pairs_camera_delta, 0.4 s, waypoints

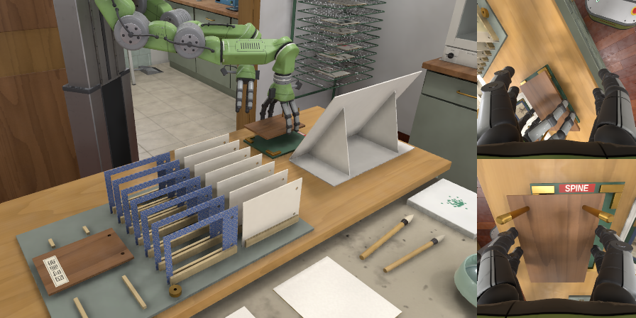R 144 -129 1451, -2 87 49, 61 40 -68, 119, tips 18 -67 148, 18 67 147, -18 67 148, -18 -67 147. L 18 -184 1462, -7 100 3, -4 -3 100, 126, tips 18 74 147, 18 -74 147, -18 -74 147, -18 74 147. Base. Camera 651, 2 -87 -49

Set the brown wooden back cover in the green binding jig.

R: position x=+5 y=+7 z=-4 rotation rx=-0.3 ry=+0.4 rz=-0.8 grip=-14 thumb thumb_x=+0 thumb_y=+25 thumb_z=+3 index index_x=+0 index_y=-39 index_z=+3 middle middle_x=+0 middle_y=-39 middle_z=+3 ring ring_x=+0 ring_y=+41 ring_z=+3 | L: position x=+0 y=+0 z=+0 index index_x=+0 index_y=+0 index_z=+0 middle middle_x=+0 middle_y=+0 middle_z=+0 | base forward=+0 left=+0 turn_left=+0.0
